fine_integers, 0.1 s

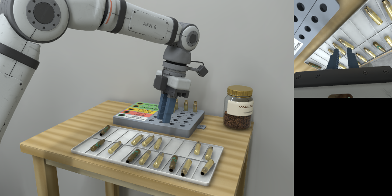R 572 119 82, -21 3 -98, 0 -100 -3, 19. Camera 208 -501 355, 43 86 -29, 89 -45 0
57204,11860,8209,-30924,6,3329,1920

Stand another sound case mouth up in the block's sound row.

55624,10732,8083,-30961,-2025,3501,1920
